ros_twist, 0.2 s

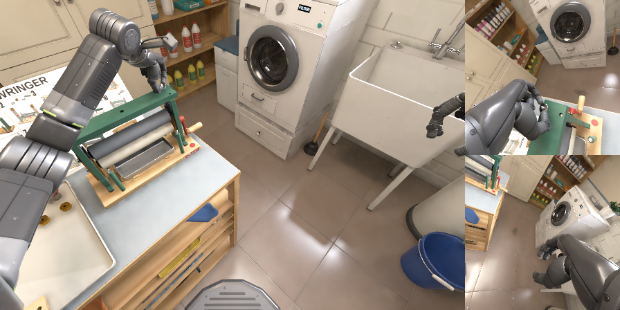R 336 -398 1161, 0 0 -100, 94 34 0, 33, tips 15 23 125, 24 70 126, 6 71 126, -10 40 66, -21 39 60. L 639 216 1074, 0 0 -100, -100 3 0, 7, tips 17 -30 108, 19 -61 108, 6 -45 65, -10 -42 57, -22 -42 52. Base. Head 0 50. Camera 72 -1 1439, 64 0 -77, 0 -100 0

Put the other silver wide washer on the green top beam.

right_twist: {linear: {x: 0.000, y: 0.000, z: 0.000}, angular: {x: 0.00, y: 0.00, z: 0.00}}
right_gripper: {position: 0.033}
right_thumb: {thumb_x: 0.000, thumb_y: 0.000, thumb_z: 0.000}
right_index: {index_x: 0.000, index_y: 0.000, index_z: 0.000}
right_middle: {middle_x: 0.000, middle_y: 0.000, middle_z: 0.000}
right_ring: {ring_x: 0.000, ring_y: 0.000, ring_z: 0.000}
right_little: {little_x: 0.000, little_y: 0.000, little_z: 0.000}
left_twist: {linear: {x: 0.000, y: 0.000, z: -0.006}, angular: {x: 0.00, y: 0.00, z: 0.00}}
left_gripper: {position: 0.000}
left_thumb: {thumb_x: 0.000, thumb_y: 0.000, thumb_z: 0.000}
left_index: {index_x: 0.000, index_y: 0.000, index_z: 0.000}
left_middle: {middle_x: 0.000, middle_y: 0.000, middle_z: 0.000}
left_ring: {ring_x: 0.000, ring_y: 0.000, ring_z: 0.000}
left_little: {little_x: 0.000, little_y: 0.000, little_z: 0.000}
cmd_vel: {linear: {x: 0.000, y: 0.000}, angular: {z: 0.00}}
head: {pan: 0.00, tilt: 0.00}
